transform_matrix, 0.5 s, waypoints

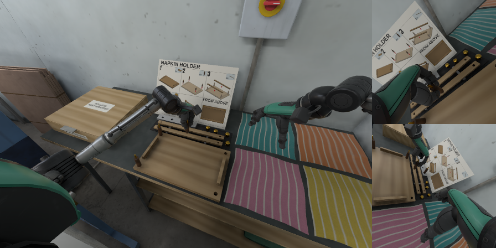R 521 -73 191, 0 -1 -100, 64 77 0, 96, tips 15 -12 123, 21 106 124, 4 106 125, -13 107 122, -28 104 102. L 555 218 107, 1 0 -100, -99 11 -1, 10, tips 15 -34 124, 23 -58 125, 6 -59 125, -10 -42 56, -22 -42 51. Base. Head 22 38. Camera 116 33 546, 68 30 -67, 37 -93 -3
right matrix: -0.766 0.643 0.005 0.521 0.643 0.766 -0.005 -0.073 -0.007 -0.001 -1.000 0.191; gripper: 0.096; thumb: 0.015 -0.012 0.123; index: 0.021 0.106 0.124; middle: 0.004 0.106 0.125; ring: -0.013 0.107 0.122; little: -0.028 0.104 0.102
left matrix: -0.111 -0.994 0.013 0.555 -0.994 0.111 -0.005 0.218 0.003 -0.013 -1.000 0.107; gripper: 0.010; thumb: 0.015 -0.034 0.124; index: 0.023 -0.058 0.125; middle: 0.006 -0.059 0.125; ring: -0.010 -0.042 0.056; little: -0.022 -0.042 0.051
base: 0.000 0.000 0.000
head: 0.384 0.663

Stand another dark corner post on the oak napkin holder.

right matrix: -0.766 0.643 0.005 0.521 0.643 0.766 -0.006 -0.073 -0.008 -0.001 -1.000 0.192
left matrix: -0.206 -0.979 0.002 0.482 -0.979 0.206 -0.010 0.155 0.010 -0.004 -1.000 0.107; gripper: 0.000; thumb: 0.015 -0.045 0.121; index: 0.023 -0.052 0.123; middle: 0.006 -0.053 0.122; little: -0.021 -0.042 0.051
head: 0.387 0.660
